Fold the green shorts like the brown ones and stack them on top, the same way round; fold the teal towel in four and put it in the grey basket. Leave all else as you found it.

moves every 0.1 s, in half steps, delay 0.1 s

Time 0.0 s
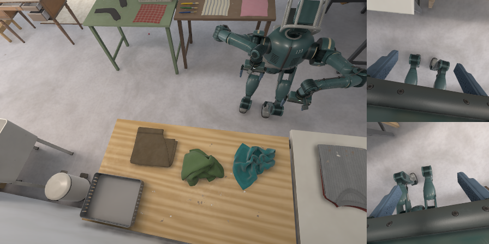C563 R583748444500600499405500531110e538708503 L642770396500600500405500532110e715726412

hold
R500496500 L500496500
R500488500e500488500 L500488500e500488500
R500476500e500474500 L500476500e500476500
R500466500e500464500 L500466500e500464500
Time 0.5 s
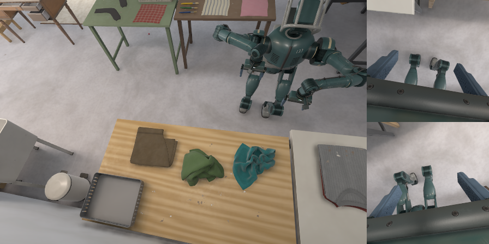C563 R583746444500600499405500531110e538707503 L642767396500600500405500532110e715724412

R500458500e500460500 L500458500e500458500
R500448500e501456499 L500448500e499454501
R501450501e503456500 L500450500e499456501
R500458500e500460500 L500458500e500460500
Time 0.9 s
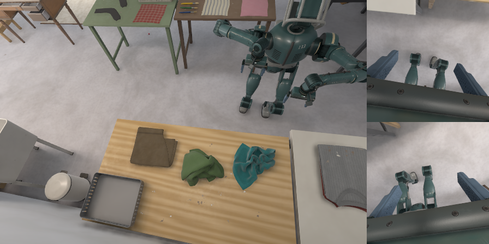C563 R583736444500600499405500531110e538698503 L642757396500600500405500532110e715716412

R500462500e500460500 L500462500e500462500
R500462500e500460500 L500462500e500460500
R500460500e500460500 L500460500e500460500
R500462500e500460500 L500462500e500460500
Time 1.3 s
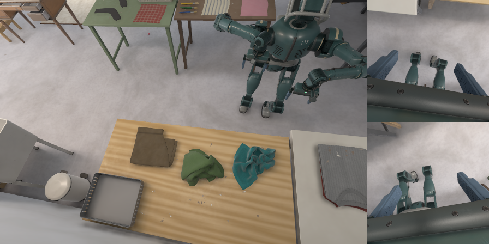C563 R583727444500600499405500531110e538689503 L642748396500600500405500532110e715707412

R500462500e500462500 L500462500e500462500
R500462500e500462500 L500462500e500462500
R500462500e500462500 L500462500e500462500
R500462500e500462500 L500462500e500462500
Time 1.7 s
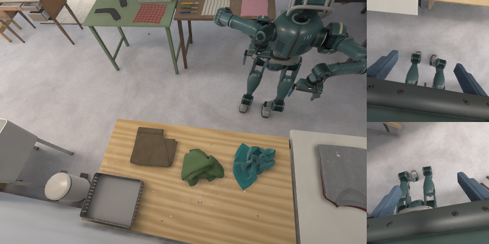C563 R583718444500600499405500531110e538680503 L642740396500600500405500532110e715698412

R500464500e500462500 L500464500e500462500
R500464500e500462500 L500464500e500462500
R500462500e500462500 L500462500e500462500
R500462500e499462499 L500462500e500462500
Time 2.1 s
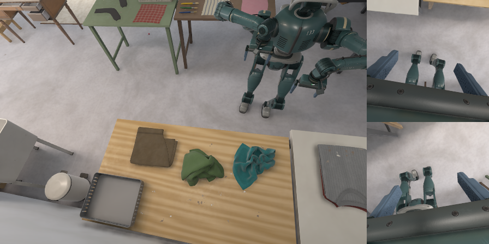C563 R583710444500600499405500531110e538672503 L642732396500600500405500532110e715689412

R500464500e499462499 L500464500e501462499
R500474500e497464500 L500474500e501466499
R500486500e499478501 L500486500e501480499
hold
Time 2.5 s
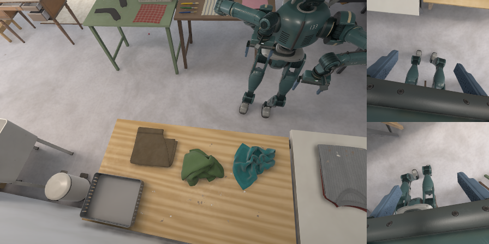C563 R583703444500600499405500531110e538664503 L642725396500600500405500532110e715681412

L500500500
hold
R500498500
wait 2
B502498500
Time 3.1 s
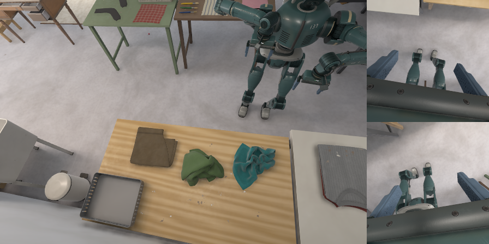C563 R583703444500600499405500531110e538663503 L642725396500600500405500532110e715681412

B504495501
B507492502
B509489502
B511486502
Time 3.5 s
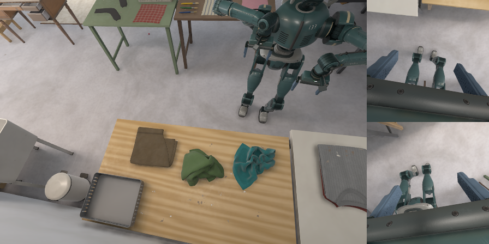C563 R580703442500600499405500530110e536663502 L639725395500600500405500531110e713681411

B513484503
B515482504
B517480504
B519477504
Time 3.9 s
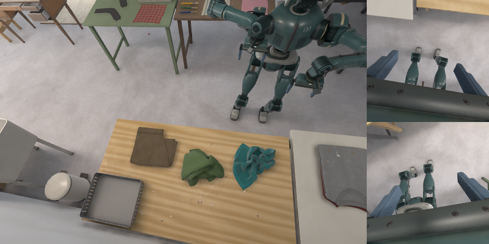C563 R572703438500600499404500529110e528663497 L631725391500600500405500530110e705681408

B521474505
B523473505
B524471505
B526469506
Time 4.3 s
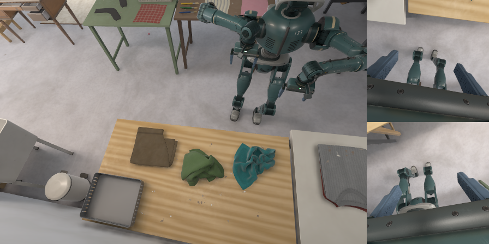C563 R559703431500600499404500528110e515663490 L619725385500600500404500529110e694681404

B527467507
B528466506
B529465506
B530464507
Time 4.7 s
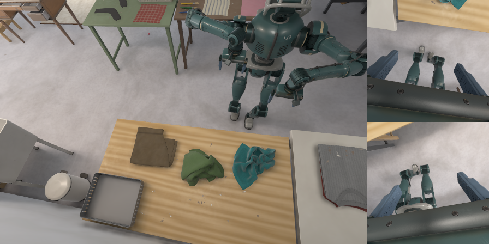C563 R543703422500600499404500526110e498663481 L604725377500600500404500527110e678681398

B531463508
B532462507
B532461507
B532461507
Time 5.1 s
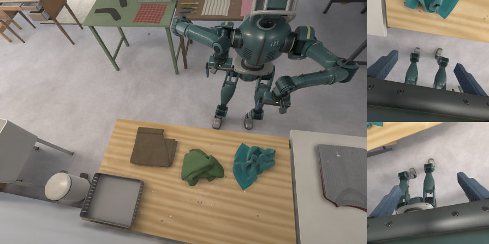C563 R525703412500600499403500524110e479663469 L587725368500600500403500525110e661681390

B532462507
B532461507
B532461508
B531462508
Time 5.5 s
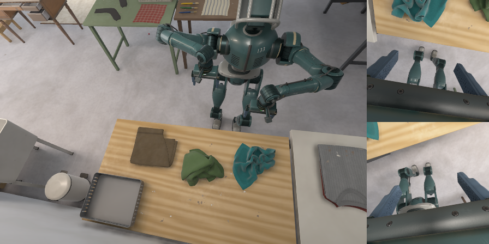C563 R506703400500600499402500522110e459663457 L569725358500600500403500523110e643681382

B531463507
B530464506
B530465506
B529466507
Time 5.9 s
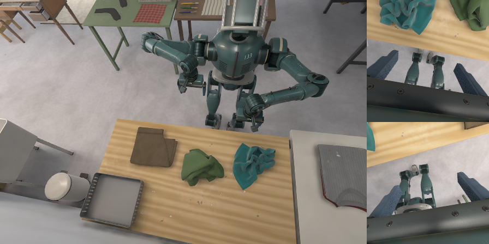C563 R489703389500600499402500520110e440663445 L553725348500600500402500521110e626681374

B528467507
B526469506
B524470505
B522472505
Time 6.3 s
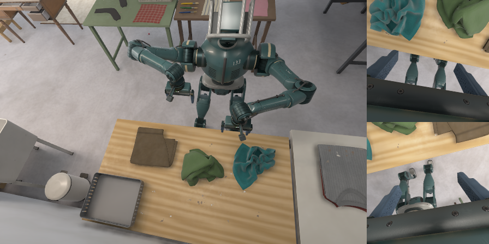C563 R474703379500600499402500518110e424663433 L539725339500600500402500519110e611681366

B521474505
B520476505
B518479504
B516481503
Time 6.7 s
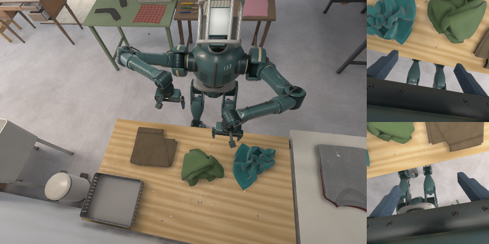C563 R462703371500600499401500516110e411663424 L528725332500600500402500517110e599681360

B514484503
B511486503
B509489502
B507492502
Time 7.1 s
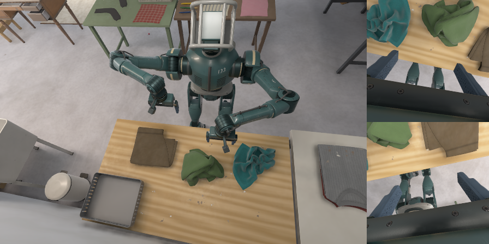C563 R455703366500600499401500516110e403663418 L521725328500600500401500517110e592681355

B505494501
hold
hold
hold
